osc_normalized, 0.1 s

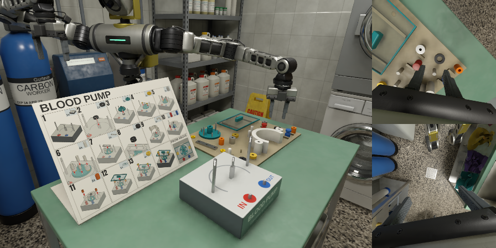R 295 -172 314, 0 0 -100, 0 100 0, 110. L 19 686 80, 0 -1 -100, 0 100 -1, 42. Base. Camera 1026 580 440, -88 -26 -40, -29 96 1

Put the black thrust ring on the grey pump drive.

[0.000, 0.000, 0.000, 0.000, 0.000, 0.000, -1.00, -0.031, 0.021, -0.037, 0.000, 0.000, 0.000, 0.24, 0.000, 0.000, 0.000]
